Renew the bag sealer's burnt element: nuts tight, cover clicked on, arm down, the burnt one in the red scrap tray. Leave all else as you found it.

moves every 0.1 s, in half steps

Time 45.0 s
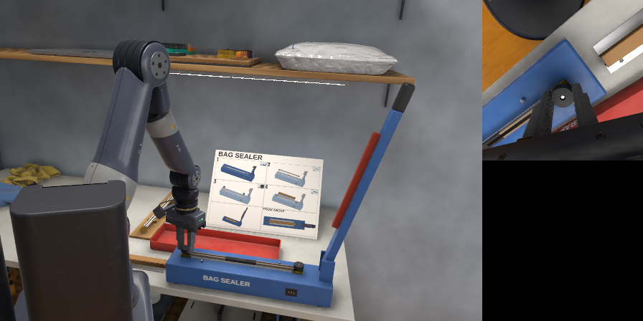C519 R462651482500600500410500544026e443516449

R499500502499386502500
R499500502500388500500
R499500502500390500500
R499500502499388502500
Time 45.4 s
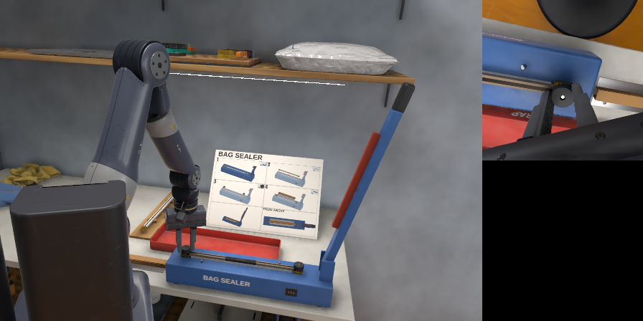C519 R462651482501600499408501462026e443517449

R499500502499388502500
R499500502499388502500
R499500502499386502500
R499500502499388502500
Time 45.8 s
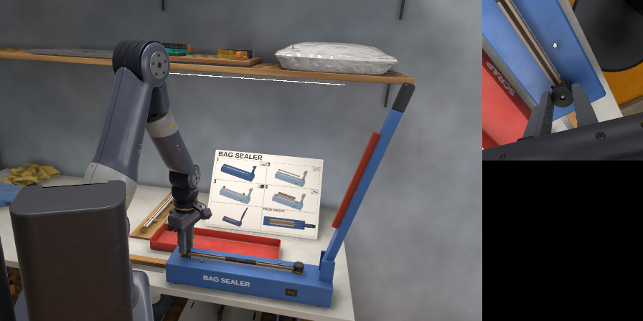C519 R462651482501600500469500405026e443516449

R499500502499390502500
R497500501499426502500
R497500501499472502500
hold
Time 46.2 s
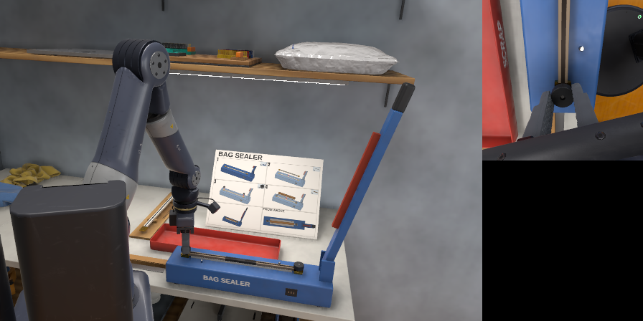C519 R462651482501600500512500401026e443516449

R497500501499500502500
hold
hold
R500500500500500500500
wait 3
R500500500500500500510
